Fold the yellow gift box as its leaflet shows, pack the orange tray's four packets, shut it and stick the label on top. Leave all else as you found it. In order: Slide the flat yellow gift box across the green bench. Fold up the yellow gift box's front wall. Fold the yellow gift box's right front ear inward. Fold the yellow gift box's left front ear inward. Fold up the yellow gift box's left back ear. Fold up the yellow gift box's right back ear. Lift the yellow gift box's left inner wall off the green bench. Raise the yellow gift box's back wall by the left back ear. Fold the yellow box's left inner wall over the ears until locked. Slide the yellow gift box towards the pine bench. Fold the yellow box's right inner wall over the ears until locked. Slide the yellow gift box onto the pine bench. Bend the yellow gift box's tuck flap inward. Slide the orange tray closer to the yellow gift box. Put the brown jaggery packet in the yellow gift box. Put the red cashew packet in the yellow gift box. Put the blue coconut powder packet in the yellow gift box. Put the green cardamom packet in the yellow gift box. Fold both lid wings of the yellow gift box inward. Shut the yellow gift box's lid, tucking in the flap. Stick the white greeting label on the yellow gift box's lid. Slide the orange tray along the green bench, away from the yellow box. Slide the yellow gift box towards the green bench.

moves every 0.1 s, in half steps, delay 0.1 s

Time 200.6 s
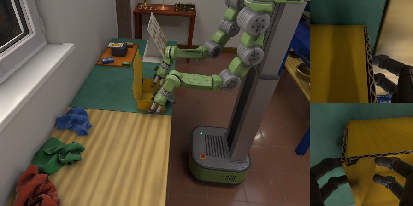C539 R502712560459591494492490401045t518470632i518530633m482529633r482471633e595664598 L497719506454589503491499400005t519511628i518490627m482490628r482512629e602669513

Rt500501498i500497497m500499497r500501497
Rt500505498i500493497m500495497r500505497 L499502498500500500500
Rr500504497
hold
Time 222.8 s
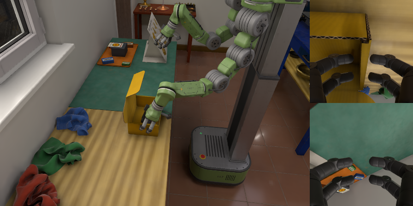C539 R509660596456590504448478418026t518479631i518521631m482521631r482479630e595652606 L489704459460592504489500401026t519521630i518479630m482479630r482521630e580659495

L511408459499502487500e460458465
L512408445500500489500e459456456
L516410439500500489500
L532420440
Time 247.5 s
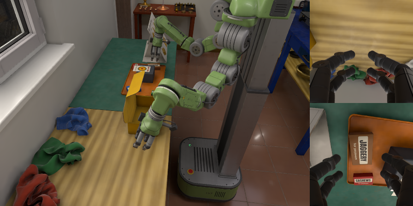C539 R501695633483599499503500400076t518454647i518546647m482546647r482454647e572658593 L488665397465593504489501401023t519520647i518480646m482480647r482520646e554644445

hold
hold
hold
R501522502500498500500
R501544502
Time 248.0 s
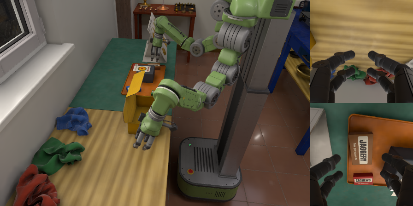C539 R501695632483599499503500400076t518454647i518546647m482546647r482454647e573658593 L488665397465593504489501401023t519520647i518480646m482480647r482520646e554644445

R500552500
R500548500
R503546501
R503542501t500503500i500497500m500498500r500503500
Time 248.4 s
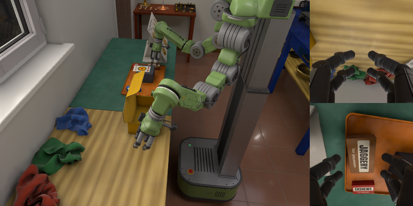C539 R501705632483599499504500400076t518454647i518546647m482546647r482454647e574662592 L488665397465593504489501401023t519520647i518480646m482480647r482520646e554644445

R503528501t500505500i500495500m500495500r500505500
R502514499
R503508501t500501500i500498500m500498500r500502500
R503508501t500505499i500492499m500493499r500508499
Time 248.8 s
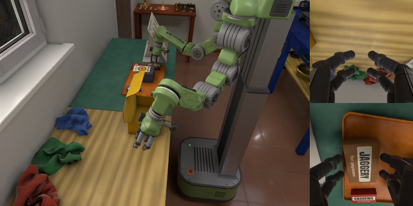C539 R501712632483599499504500400068t518458647i518542647m482543647r482457647e575664591 L488665397465593504489501401023t519520647i518480646m482480647r482520646e554644445

Rt500501500i500498500m500498500r500502500
Rt500506499i500492499m500492499r500508499
Rt500502500i500501500m500498500r500502500
R503500501t500505500m500499500r500505500
Rt500502500i500496500m500496500r500504500
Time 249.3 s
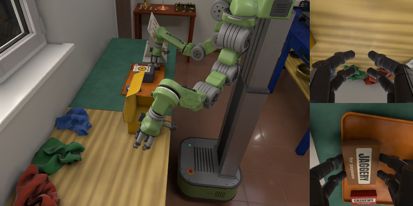C539 R501713632483599499504500400061t518462646i518539646m482539646r482462646e575664591 L488665397465593504489501401023t519520647i518480646m482480647r482520646e554644445

Rt500505500i500489499m500490499r500509499
Rt500508499i500483498m500483498r500513498
Rt500509499r500514498
Rm500486498
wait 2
R503476501
R503448501
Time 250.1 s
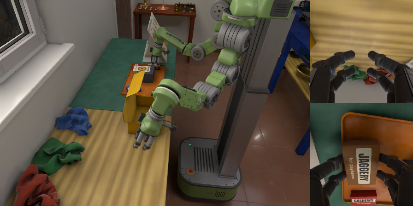C539 R501713632483599499504500400058t518463646i518537646m482537647r482463646e575664591 L488665397465593504489501401023t519520647i518480646m482480647r482520646e554644445

R500418500
R501402497
R500404485
R503424464
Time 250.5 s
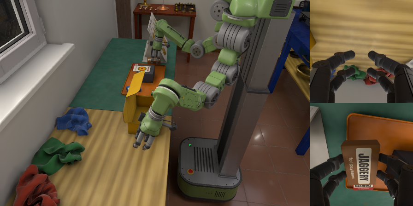C539 R501698632483599500504500400058t518463646i518537647m482537647r482463646e573660592 L488665397465594504489500401023t519520647i518480646m482480647r482520646e554644445

R502456430500502500500
R503482402
R504494386498504501500e533506459
R505496384498504501500e531506464
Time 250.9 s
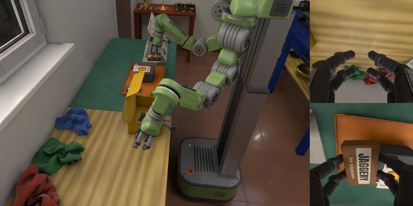C539 R501688618483599500503501400058t518463646i518537647m482537647r482463646e576656587 L488665397465594504489500401023t519520647i518480646m482480647r482520646e554644445

R505498384e527504470
R505498384497502499500
R504498386497504499500
R504496386498504501500
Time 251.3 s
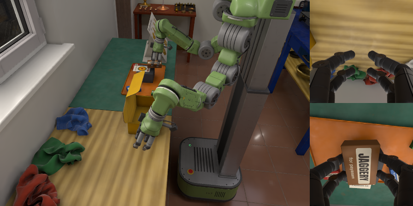C539 R502688593483599501500501400058t518463646i518537647m482537647r482463646e582657580 L488665397465594504489501401023t519520647i518480646m482480647r482520646e554644445

R505496384498504501500
R505498384498504501500
R505498384
R505498384498502501500
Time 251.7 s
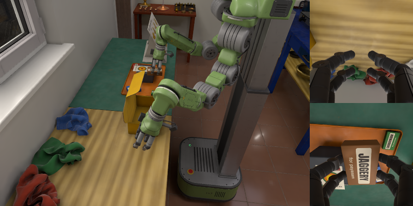C539 R502688568483598502497501400058t518463646i518537647m482537647r482463646e584655577 L488665397465594504489501401023t519520647i518480646m482480647r482520646e554644445

R504496386498504501500
R504496386e471492471
R501496385497504499500e467492466
R497498385e461488457
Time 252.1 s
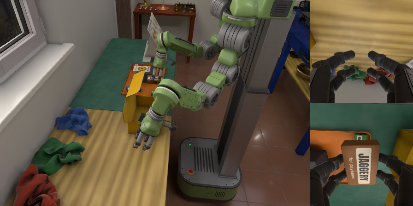C539 R503688543482598502495501400058t518463646i518537647m482537647r482463646e580653572 L488665397465593504489500401023t519520647i518480646m482480647r482520646e554645445

R493498386498504501500e459484452
R489500386e456484444
R485498388496502501500e454482439
R484498386496504501500e453480433 Le499498498
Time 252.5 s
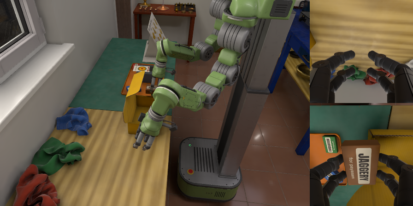C539 R501688518483599503492501400058t518463646i518537647m482537647r482463646e571649561 L488665397465593504489500401023t519520647i518480646m482480647r482520646e554645445

R484498386498504501500
R485498388498502501500
R486502391498502501500
R485510398
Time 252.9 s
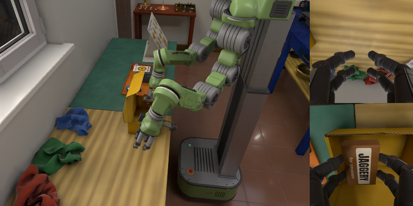C539 R498689493483599503489501401058t518463646i518537647m482537647r482463646e562644545 L488665397465594504489500401023t519520647i518480646m482480647r482520646e554644445

R477524427496502501500
R469538461
R473556487
R483566500
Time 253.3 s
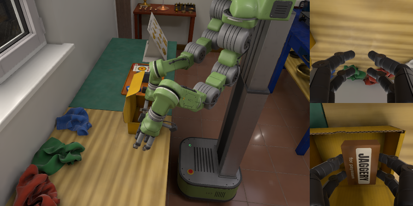C539 R493695477484599503488501401058t518463646i518537647m482537647r482463646e554638533 L488665396465593504489501401023t519520647i518480646m482480647r482520646e554644445

R493570505
R497564503
R499544503
R501526504
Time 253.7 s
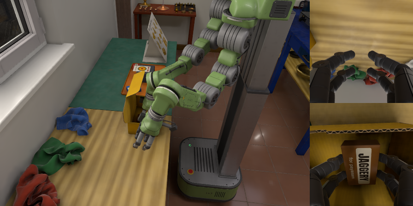C539 R490709476484599502488500401058t518463646i518537647m482537647r482463646e553642532 L488665397465593504489501401023t519520647i518480646m482480647r482520646e554644445

R501508504
R501502504
hold
hold
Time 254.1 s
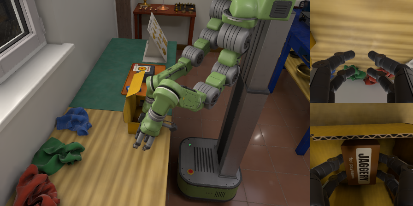C539 R490713476483599502488500401058t518463646i518537647m482537647r482463646e553643532 L488665397465593504489501401023t519520647i518480646m482480647r482520646e554644445

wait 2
R503500501t500505499i500493499m500493499r500507499
Rt500499500i500500501m500500501r500501500
Ri500501500m500501500r500499500
R503498503t500498500i500502500m500502500r500498500
Rt500498500i500502500m500502500r500498500
R501494502t500497500i500502500m500502500r500497500
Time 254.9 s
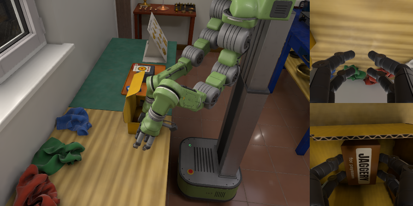C539 R490713477483599502488500401062t518461646i518539647m482539647r482461646e553643532 L488665397465593504489501401023t519520647i518480646m482480647r482520646e554644445

R501476502t500497500i500503500m500503500r500497500
R503456503
R512442504
R523434504
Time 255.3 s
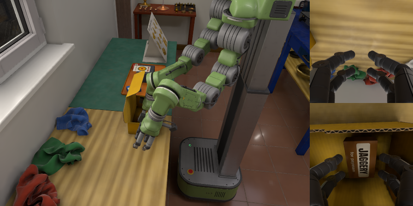C539 R490707477483599502488500401067t518458646i518541647m482541647r482458646e553642533 L488665397465593504489501401023t519520647i518480646m482480647r482520646e554644445

R526428505
R524434506
R517458504
hold
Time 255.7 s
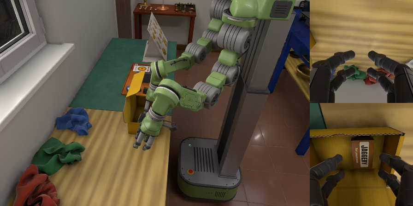C539 R495693477482598501488499401068t518458646i518542647m482542647r482458646e556640534 L488665397465593504489501401023t519520647i518480646m482480647r482520646e554644445

hold
hold
R509494548500510500500
R516490593500522500500e526530559
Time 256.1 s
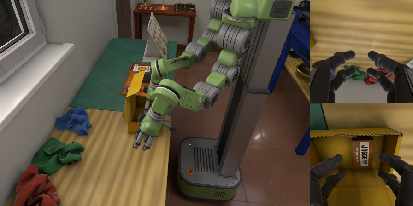C539 R495693478483599502487500401068t518458646i518542647m482542647r482458646e557639534 L488665396465594504489501401023t519520647i518480646m482480647r482520646e554644445

R518488614500528500500e532532569
R518488614500530500500e531526561
R518490614502530499500 Le496506495
R517490612502528499500
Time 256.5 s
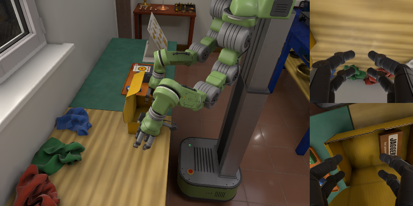C539 R499690502483598505467499406068t518458646i518542647m482542647r482458646e563645548 L488665397465593504489501401023t519520647i518480646m482480647r482520646e554644445

R516490610502528499500
R517490612502528499500
R511490614502528499500
R502492611502530499500
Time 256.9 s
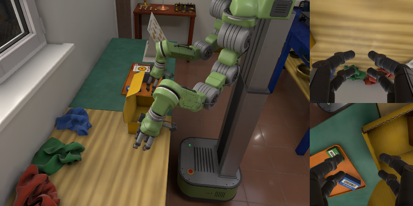C539 R502688525485599508449499414068t518458646i518542647m482542647r482458646e572648561 L488665396465593505489501401023t519520647i518480646m482480647r482520646e554645445

R484496610502530499500
R470498607502528499500
R463498606502528499500
R460498604502530499500
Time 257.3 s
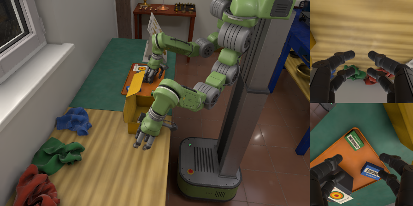C539 R497687548487599511432499427068t518458646i518542647m482542647r482458646e574648569 L488665397465593504489501401023t519520647i518480646m482480647r482520646e554645445

R461498606503530501500
R463498606503528501500
R463498606503528501500e467500520
R461498606501528502500e460502523 Le497500499
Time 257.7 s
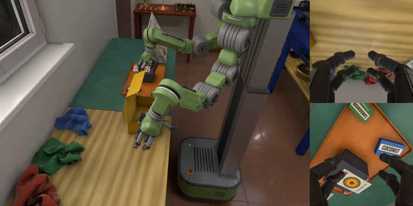C539 R489687571491599514418500443068t518458646i518542647m482542647r482458646e569646573 L488665397465593504489501401023t519520647i518480646m482480647r482520646e554645445

R461498606501528502500e457498526 Le499498498
R461498606503528501500e454492529 Le500496500
R463498606503528501500e451488533 Le500496500
R463498606501528502500
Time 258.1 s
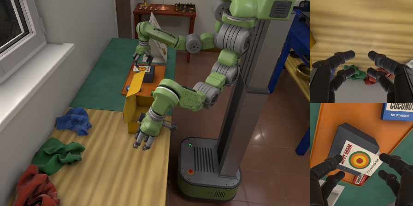C539 R480687594494599516408501462068t518458646i518542647m482542647r482458646e560646579 L488665397465593504489501401023t519520647i518480646m482480647r482520646e554645445

R463498606501528502500
R460498604501528502500
R460498604501530502500
R462502599503528501500
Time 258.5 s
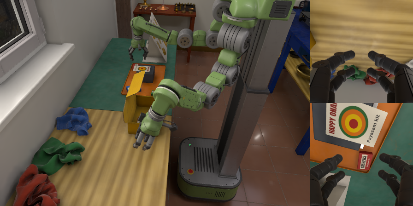C539 R472687616498599516402500482068t518458646i518542647m482542647r482458646e549641588 L488665397465593504489501401023t519520647i518480646m482480647r482520646e554645445

R473532573503520501500
R487558542501510502500
R496546517
hold
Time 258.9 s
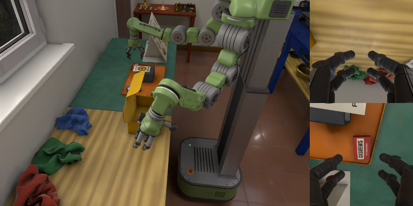C539 R467695630500599517400501495068t518458646i518542647m482542647r482458646e540639595 L488665397465593504489500401023t519520647i518480646m482480647r482520646e554645445

hold
R502500499501500502500
hold
R503504501
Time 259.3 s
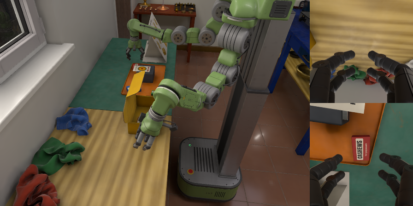C539 R466696630499598517400500495068t518458646i518542647m482542647r482458646e540640595 L488665397465593504489501401023t519520647i518480646m482480647r482520646e554645445

R503522501
R502542499500498500500
R502550499
R503548501
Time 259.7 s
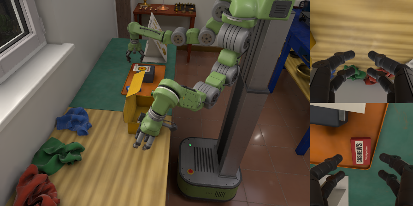C539 R466702629499598517400500494068t518458646i518542647m482542647r482458646e541642595 L488665397465593504489501401023t519520647i518480646m482480647r482520646e554645445

R503546501
R503542501t500503500i500497500m500497500r500503500
R503528501t500505500i500495500m500495500r500505500
R503514501t500505500
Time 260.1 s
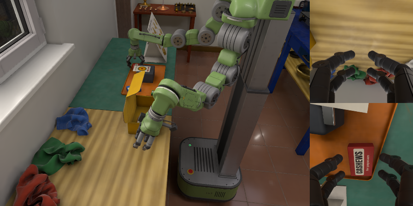C539 R466712630499598517400501494066t518459646i518541647m482541647r482459646e540645595 L488665397465593504489501401023t519520647i518480646m482480647r482520646e554645445

R503508501t500505500i500495500m500495500r500505500
R502506499t500503500r500504500
Rt500506499i500490499m500491498r500509499
R504506500t500510498i500484497m500485497r500514497
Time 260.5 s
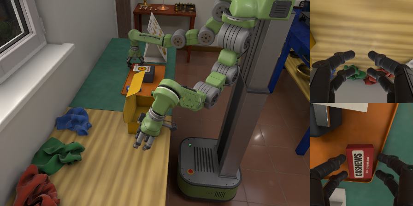C539 R466713630498598517400500494056t518465646i518537646m482535647r482465646e541645595 L488665397465593504489501401023t519520647i518480646m482480647r482520646e554645445

Rt500500501i500499500m500501500r500499500
Rt500499501i500500501m500500501r500500501
Rt500503500i500495500m500496500r500506500
Rt500508498i500488498m500488498r500513498
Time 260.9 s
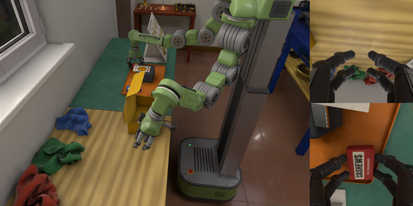C539 R466714630499598517400500494049t518467647i518532646m482532646r482468646e541646595 L488665397465593504489501401023t519520647i518480646m482480647r482520646e554645445

Rt500510498i500486497m500486497r500514497
hold
hold
R503476501t500508498
R503448501
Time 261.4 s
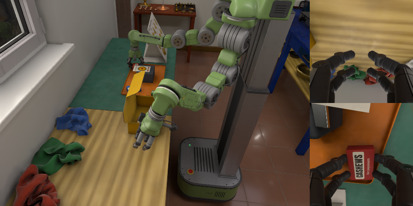C539 R467713630499598517400500494045t518469646i518530646m482529646r482470646e541646595 L488665397465593504489501401023t519520647i518480646m482480647r482520646e554645445

R501422502
R504408499
R508410488500496500500e500478496 Le498498501
R512424471500492500500
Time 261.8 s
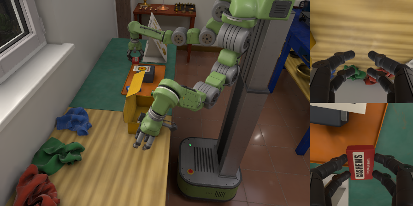C539 R467696629498598518400500493045t518469646i518530646m482529646r482470646e541641595 L488665397465593504489501401023t519520647i518480646m482480647r482520646e554645445

R525456438499484498500
R536482408499476498500
R544496394499472498500
R544498394499470498500
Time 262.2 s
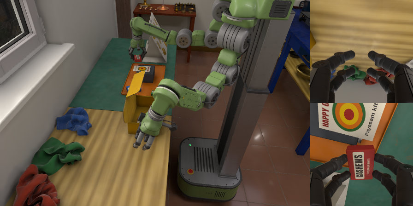C539 R472688614496598518402500480045t518469646i518530646m482529646r482470646e547642589 L488665397465594504489501401023t519520647i518480646m482480647r482520646e554644445

R544500394499470498500
R544500394497472499500
R543500392497472499500
R542500395499472498500
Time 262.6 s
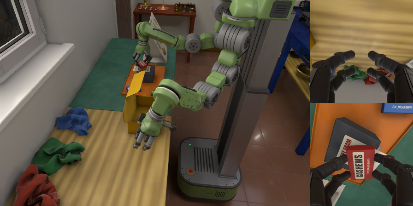C539 R481688591492598516409500459045t518469646i518530646m482529646r482470646e559645580 L488665397465594504489501401023t519520647i518480646m482480647r482520646e554644445

R544500394499470498500
R544500394497470499500
R543500392497472499500
R544500394499472498500
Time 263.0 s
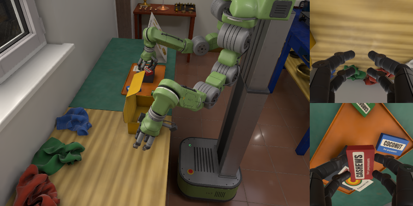C539 R490688568489598514420500440045t518469646i518530646m482529646r482470646e569647574 L488665397465594504489501401023t519520647i518480646m482480647r482520646e554644445

R544500394499470498500
R544500394497470499500
R544498394497470499500
R539498394500470500500
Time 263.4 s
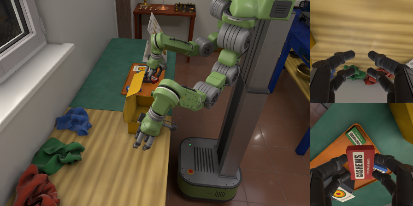C539 R498687545487598512434500425045t518469646i518530646m482529646r482470646e574646569 L488665397465594504489501401023t519520647i518480646m482480647r482520646e554644445

R521502392500462500500
R502504392497454499500
R488504390497450499500
R484504390497450499500
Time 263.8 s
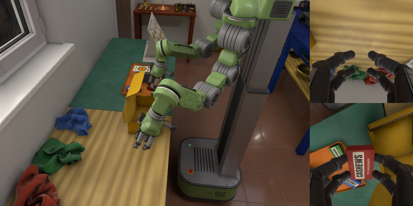C539 R501688522484598508459501409045t518469646i518530646m482529646r482470646e573646562 L488665397465593504489501401023t519520647i518480646m482480647r482520646e554644445

R485510394497456499500
R485518405498466501500
R476530436498482501500
R468544468
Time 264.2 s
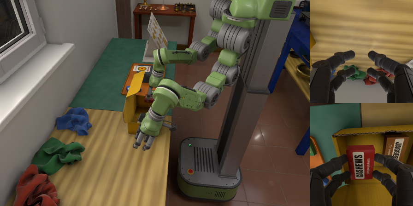C539 R497691500483599504487501401045t518469646i518530646m482529646r482470646e565644551 L488665397465594504489501401023t519520647i518480646m482480647r482520646e554644445

R475560491496498501500
R487572501
R498574505
R501566504
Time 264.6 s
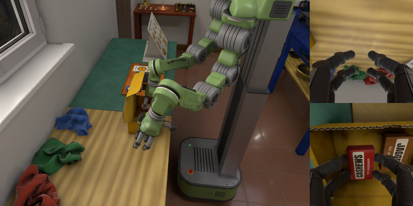C539 R493705497483599502488500401045t518469646i518530646m482529646r482470646e561647548 L488665397465594504489501401023t519520647i518480646m482480647r482520646e554644445

R503546501
R501526502
R501512502
hold
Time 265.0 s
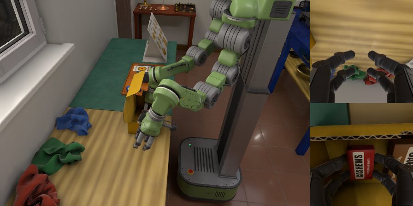C539 R493714497483599502488500401045t518469646i518530646m482529646r482470646e561651548 L488665396465593504489501401023t519520647i518480646m482480647r482520646e554644445

hold
Rt500505499i500490498m500491498r500510498
Rt500502500i500497500m500497500r500503500
Rt500499500i500501500m500501500r500499500
Rt500499500i500501500m500501500r500499500
R503498501t500498500i500502500m500502500r500498500
R503494501t500498500i500502500m500502500r500498500
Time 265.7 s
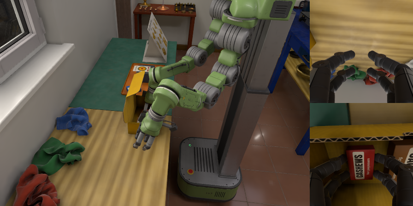C539 R493714497483598502488500401048t518467646i518531647m482531646r482468646e561651548 L488665397465593504489501401023t519520647i518480646m482480647r482520646e554644445

R503476501t500496500i500504500m500504500r500496500
R503456503t500498500i500504500m500504500
R512440504m500504500r500497500
R521432504t500499500i500502500
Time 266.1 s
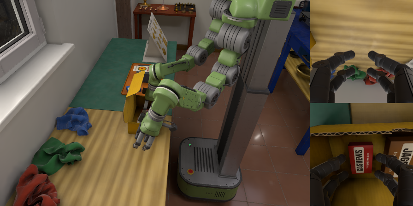C539 R493708498483598502488500401055t518464646i518535647m482535646r482465646e561650548 L488665397465593504489501401023t519520647i518480646m482480647r482520646e554644445

R525426503
R523432504
R515458505
R508484503
